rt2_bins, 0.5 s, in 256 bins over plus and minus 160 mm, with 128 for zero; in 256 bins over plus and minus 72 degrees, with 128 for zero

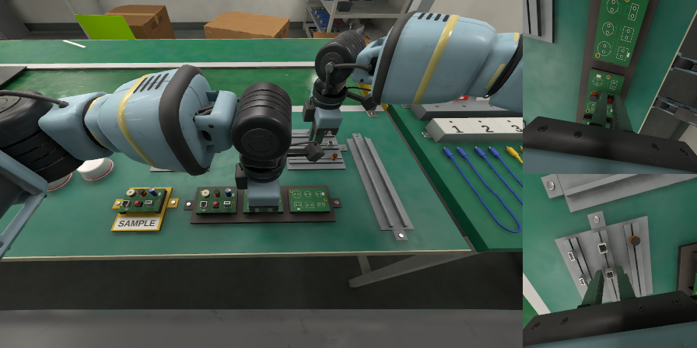R 604 -141 29, 0 1 -100, -100 -1 0, 23. L 419 -3 37, 0 0 -100, -100 -2 0, 11. Base. Head 0 54. Camera 231 0 399, 58 0 -81, 0 -100 0

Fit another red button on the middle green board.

0 128 128 128 128 128 128 234 128 128 128 128 128 128 194 128 128 128 128 128
